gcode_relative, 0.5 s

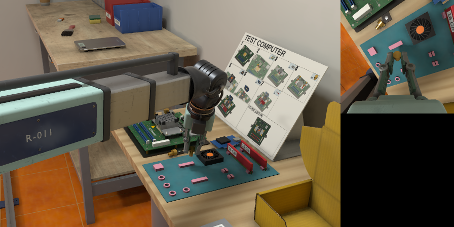R 633 355 72, -2 30 -95, 90 -42 -15, 17. Base. Camera 205 -542 628, 34 84 -42, 93 -38 -1

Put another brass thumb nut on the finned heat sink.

G91 G1 X25.6 Y115.3 Z8.4 A30.3 B-17.3 C0.1 S0.0
